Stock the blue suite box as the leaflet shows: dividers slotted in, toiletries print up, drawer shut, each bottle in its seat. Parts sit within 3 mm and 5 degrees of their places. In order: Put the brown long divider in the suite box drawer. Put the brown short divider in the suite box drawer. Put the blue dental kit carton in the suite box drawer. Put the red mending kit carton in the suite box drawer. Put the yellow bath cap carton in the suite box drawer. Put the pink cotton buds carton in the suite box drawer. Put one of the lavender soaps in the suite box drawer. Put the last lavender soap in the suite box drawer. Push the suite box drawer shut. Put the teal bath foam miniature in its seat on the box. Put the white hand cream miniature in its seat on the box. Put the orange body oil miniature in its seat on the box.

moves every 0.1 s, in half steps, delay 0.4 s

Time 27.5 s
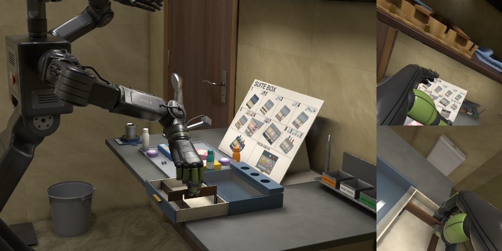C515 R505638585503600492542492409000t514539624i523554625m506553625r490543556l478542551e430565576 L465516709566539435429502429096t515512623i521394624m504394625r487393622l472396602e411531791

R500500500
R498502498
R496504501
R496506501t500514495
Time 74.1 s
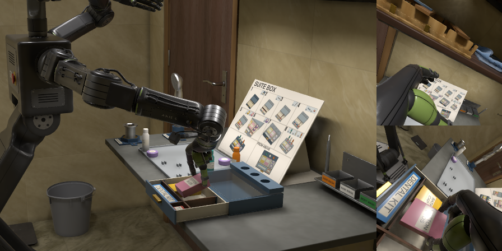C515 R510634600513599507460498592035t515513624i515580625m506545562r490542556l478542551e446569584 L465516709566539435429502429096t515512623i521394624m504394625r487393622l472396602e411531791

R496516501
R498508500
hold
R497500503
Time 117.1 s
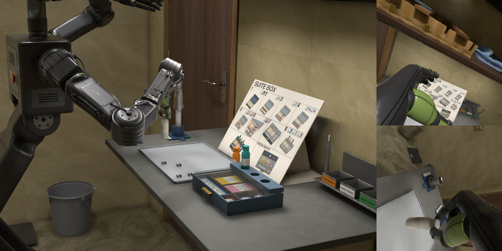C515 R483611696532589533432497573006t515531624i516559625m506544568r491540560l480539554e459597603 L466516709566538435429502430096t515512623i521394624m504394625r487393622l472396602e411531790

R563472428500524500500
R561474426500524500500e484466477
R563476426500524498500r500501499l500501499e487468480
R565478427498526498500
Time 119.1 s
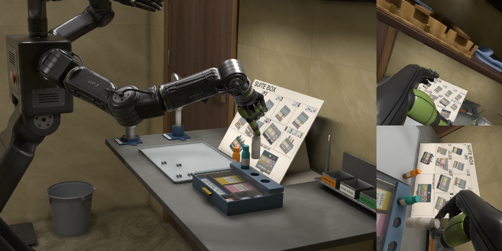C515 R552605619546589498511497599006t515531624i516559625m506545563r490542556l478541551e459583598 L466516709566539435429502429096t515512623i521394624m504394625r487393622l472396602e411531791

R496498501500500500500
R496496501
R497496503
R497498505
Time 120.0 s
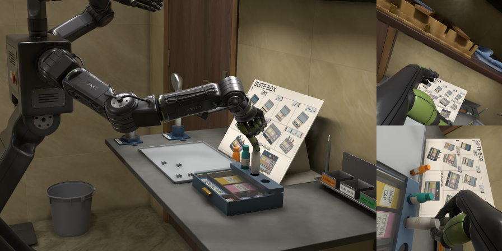C515 R552615619546589497511497599006t515531624i516559625m506545563r490542556l478541551e458586597 L465516709566539435429502429096t515512623i521394624m504394625r487393622l472396602e411531791

R496508501
R496506501
R496506501e500500500
R497508503e502498500
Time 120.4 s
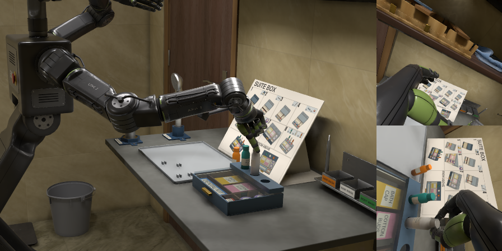C515 R552616620545589497511498599006t515531624i516559625m506545563r490542556l478541551e458587598 L466516709566539435429502429096t515512623i521394624m504394625r487393622l472396602e411531791

R496508501
R496506501
R496502501t502512497r499501500
hold
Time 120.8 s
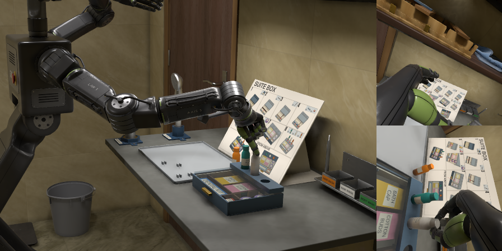C515 R552619620545589497511498599006t515531624i516559625m506545563r490542556l478541551e458587598 L465516709566539435429502430096t515512623i521394624m504394625r487393622l472396602e411531791

hold
R498498500
hold
hold
hold
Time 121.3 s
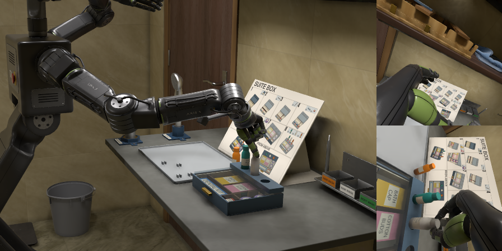C515 R552620620545589497511498599006t515531624i516559625m506545563r490543556l478541551e458587597 L465516709566538435429502429096t515512623i521394624m504394625r487393622l472396602e411531791

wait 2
Rt502507498i501493498
R496496501t500501500i500499500
Rt500498500i500502500
R498496500t500496500i500504500
R498488500t500492500i500510500m500500502r500499502l500499501
R497478503t500492500m500498504l500499503
R495464505t500496500i499506500m500499507r500498506l501498506
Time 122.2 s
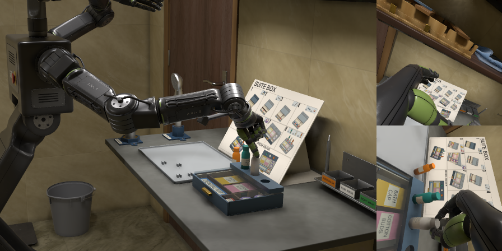C515 R552620620545589497511498599007t515531624i516560626m506545563r489543556l478541551e458587597 L465516709566539435429502429096t515512623i521394624m504394625r487393622l472396602e411531791

R493456514500498498500m500499508r500499504
R488460538501498496500t500501500
R481470562501498494500m500500502r500500502l500500503
R478482581498496492500m500500502l500500502
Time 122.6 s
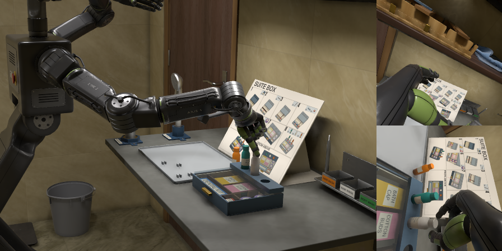C515 R552618620545589497512498599018t515524624i516569626m506545565r490542558l478541552e458587597 L466516709566539435429502429096t515512623i521394624m504394625r487393622l472396602e411531791

R476494592500496492500r500500502
R474504594500496492500r500500502l501500501
R474512592500496492500r500500502
R475518590502496491500
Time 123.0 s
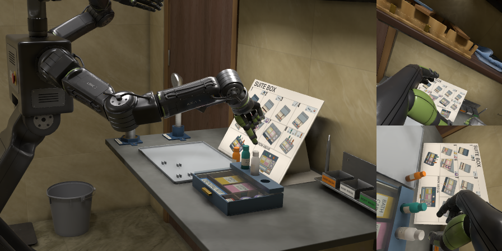C515 R550610628547588498510497599019t515523624i515571626m506543572r490541562l479539557e457586596 L465516709566538435429502429096t515512623i521394624m504394625r487393622l472396602e411531791

R478524585502496491500
R481530570500496492500
R483534551r500499501
R488534529500498498500e497512505
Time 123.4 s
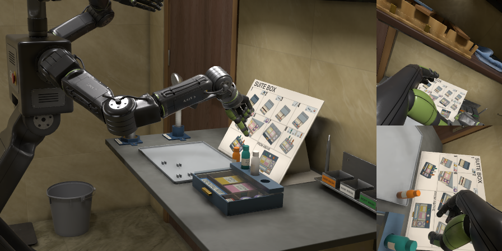C515 R546611648553585498507498600019t515523624i515571626m506543574r490541565l479539559e456589596 L465516709566538435429502429096t515512623i521394624m504394625r487393622l472396602e411531791

R494528512
R498514502
R496504501
hold
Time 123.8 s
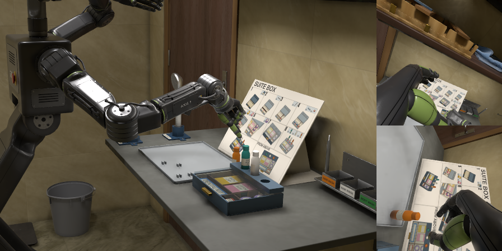C515 R542618663557582499505497600019t515523624i515571626m506543574r490541565l479539559e456594599 L466516709566539435429502429096t515512623i521394624m504394625r487393622l472396602e411531791

hold
R498510500502500498500
R498522500
R498526500500500498500
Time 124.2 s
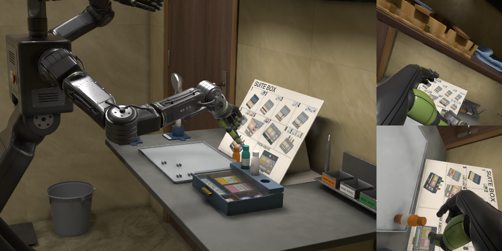C515 R542623665557582500504497600019t515523624i515571626m506543574r490540566l479539559e456595599 L466516709566539435429503429096t515512623i521394624m504394625r487393622l472396602e411531791

R498526500
R496522501
R496514501
R496506501
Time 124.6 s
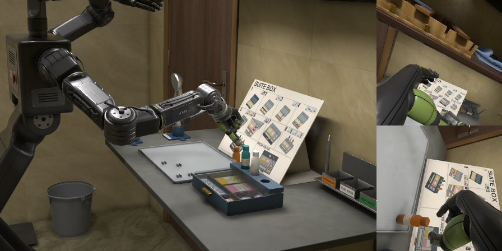C515 R542625665558582500504497600019t515523624i515571626m506543574r490540566l479539559e455596599 L465516709566538435429502429096t515512623i521394624m504394625r487393622l472396602e411531791

hold
hold
hold
R498498502t500505500i500494500
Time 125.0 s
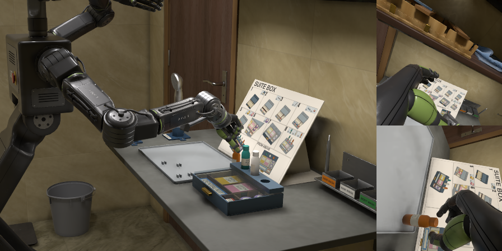C515 R542630665558581500504497600019t515523624i515571626m506543574r490540566l479539559e454598599 L466516709566539435429502429096t515512623i521394624m504394625r487393622l472396602e411531791

hold
Rt500505500i500494500
Rt500504500i501494500
Rt500504500i501494500
Rt500504500i501494500
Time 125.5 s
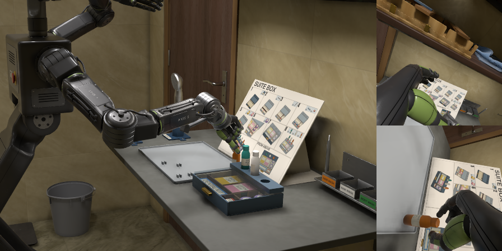C515 R542631665558581500504497600015t515525624i515568626m506543574r490540566l479539559e454598599 L465516709566539435429502429096t515512623i521394624m504394625r487393622l472396602e411531791

Rt500504500i500495500
R498496500t500504499i500495498
R498486500t500508497i501491496m500500498r500501498l500500498
R496470501t501512496i502488495m500500497r500500497
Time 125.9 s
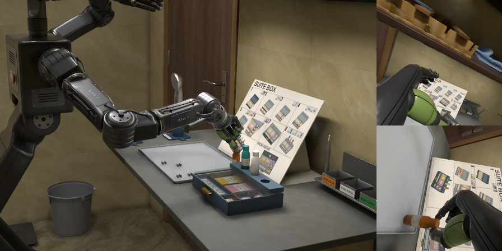C515 R542631665558581500504497600007t515530625i516561626m506543574r490540566l479539559e454598600 L465516709566539435429502429096t515512623i521394624m504394625r487393622l472396602e411531791

R496450501l501500497
R498434498m500500497r500500497
R501418487500502500500t501512496i502488496m500500497r500500497l501501497
R504410472500504500500m500500497
